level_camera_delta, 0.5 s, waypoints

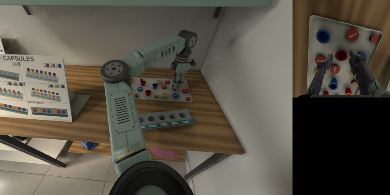R 184 393 527, 0 100 0, 13 0 -99, 47. Base. Head 6 45. Camera 1247, 0 70 71, 100 0 0

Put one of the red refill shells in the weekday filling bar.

R500512500 B500500500
